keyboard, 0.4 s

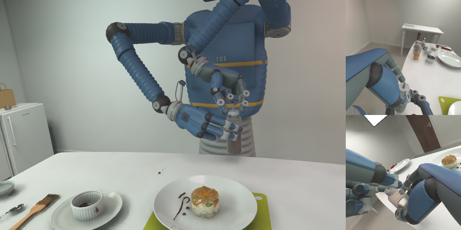R 209 311 916, 90 43 8, 9 0 -100, 51, tips 27 36 198, 41 113 200, 10 113 199, -18 69 90. L 219 229 922, 5 81 -59, -100 0 -8, 21, tips 29 -41 198, 28 -106 200, 11 -70 109, -19 -66 97. Camera 447, -2 25 97, 100 7 0

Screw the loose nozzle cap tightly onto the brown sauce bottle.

R> x15 thumb -2 0 0 L> d1 s1 i1 e16 x15 thumb 1 -2 0 index 1 3 0 middle 0 -1 -4 ring 0 -1 -3
